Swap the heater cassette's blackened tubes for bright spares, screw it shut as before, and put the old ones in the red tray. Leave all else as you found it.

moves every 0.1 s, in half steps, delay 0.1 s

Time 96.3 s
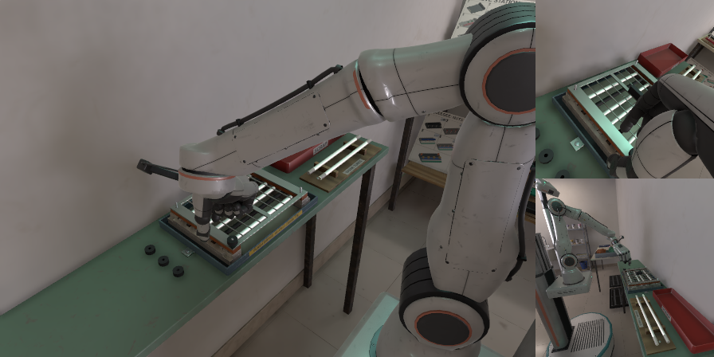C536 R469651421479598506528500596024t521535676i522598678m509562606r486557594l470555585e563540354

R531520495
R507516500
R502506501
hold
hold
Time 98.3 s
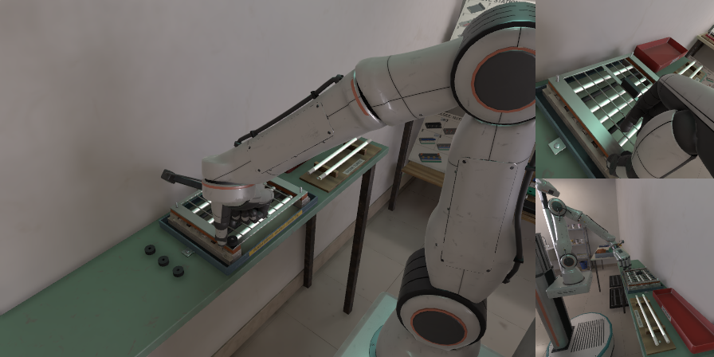C536 R474660427481598505528500596024t522535677i522598678m509562606r486557594l470555585e560540356

R547498488
R546498490t493505499
R534500490t492509499
R495502481t494509499
R457500475t499503500
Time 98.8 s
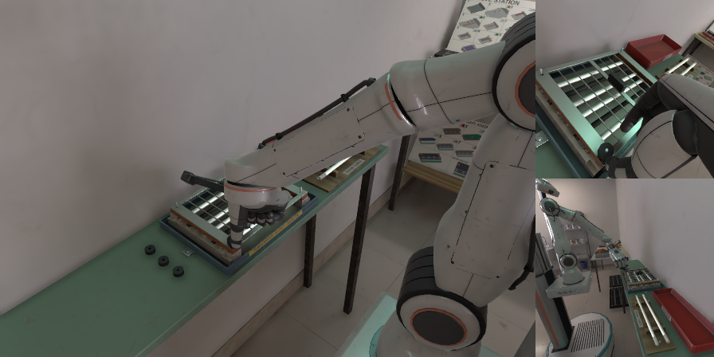C536 R483660424480598506529500596025t521533677i522598678m509562606r486557594l470555585e569540351

R448500506t502499500
R463500543
R494500538
R521498512
R537496492
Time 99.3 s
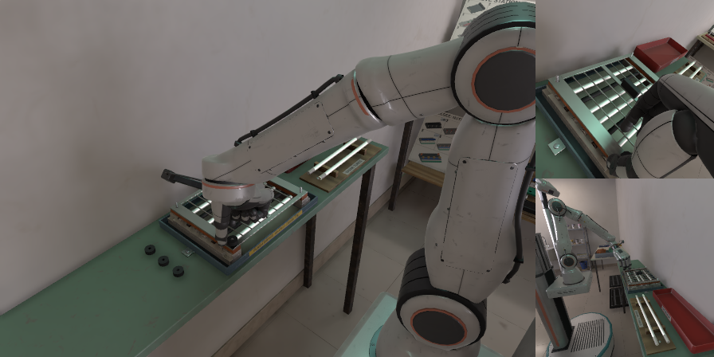C536 R474660427481598505528500596024t522535677i522598678m509562606r486557594l470555585e560540356

R547498488
R547500488t493504499
R537502489t492508499
R495502481t494509498
R456500476t499503499
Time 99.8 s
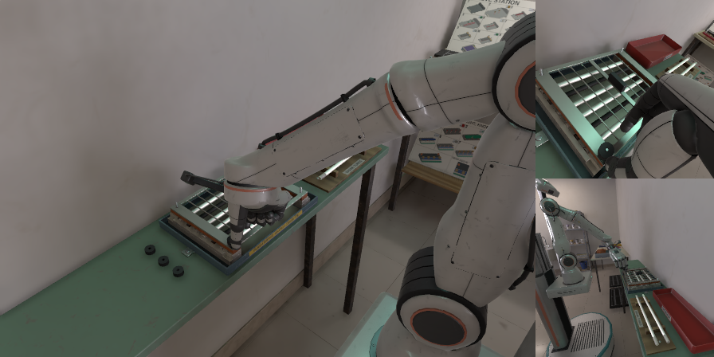C536 R483660424480598506529500596025t521533677i522598678m509562606r486557594l470555585e569540351

R448500506t502500500
R464500542
R495500536t502498501
R520498509
R539496493
